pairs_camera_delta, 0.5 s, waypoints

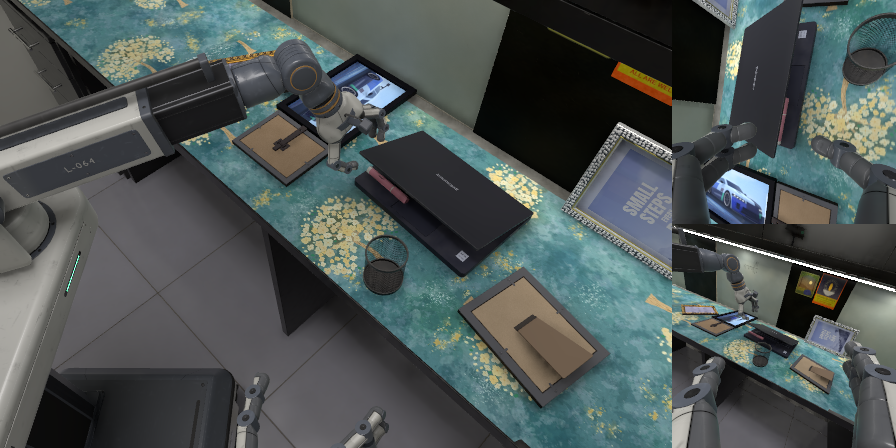R -24 197 552, 46 -59 67, 87 14 -48, 126, tips 0 -75 146, 12 74 147, -12 74 147. L 58 -140 976, 48 43 77, -60 80 -7, 55, tips 0 37 135, 12 -35 136, -12 -35 136. Camera 908, 0 -57 -82

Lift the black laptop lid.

R: position x=+0 y=+0 z=+0 | L: position x=+39 y=+47 z=+53 rotation rx=+13.3 ry=-5.8 rz=+5.4 grip=+1 thumb thumb_x=+0 thumb_y=+1 thumb_z=+0 index index_x=+0 index_y=-1 index_z=+0 middle middle_x=+0 middle_y=-1 middle_z=+0
